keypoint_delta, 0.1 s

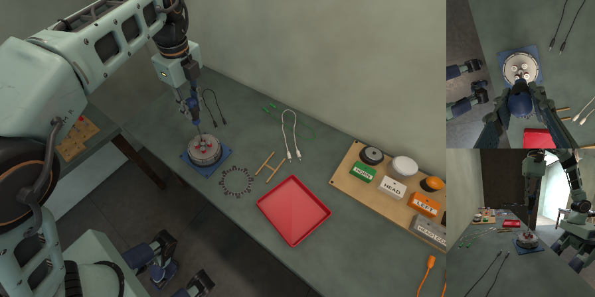R -128 425 410, -1 100 0, 61 0 80, 31. Base. Camera 689, -7 84 53, 100 9 0

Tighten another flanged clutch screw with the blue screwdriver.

R502500486521500498479500500 B500500500
